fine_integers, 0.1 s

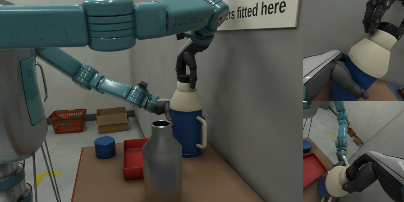R 596 -133 233, 0 0 -100, -3 100 0, 57, tips 16 10 125, 21 83 126, 4 82 126. L 597 -131 100, 10 -94 -34, -99 -10 0, 92, tips 16 10 123, 21 -100 126, 4 -96 127. Base. Camera 299 -812 379, 25 93 -27, 96 -27 -4
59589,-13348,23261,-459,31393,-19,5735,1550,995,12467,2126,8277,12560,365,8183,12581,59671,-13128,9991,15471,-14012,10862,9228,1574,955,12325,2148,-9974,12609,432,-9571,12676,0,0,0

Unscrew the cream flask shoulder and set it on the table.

59582,-13342,22803,361,31394,-21,7478,1546,111,12411,2124,9031,12559,365,9007,12582,59703,-13040,9870,15475,-13995,10860,7698,1538,-2924,12523,2013,-8093,12904,369,-7789,12619,1,2,1
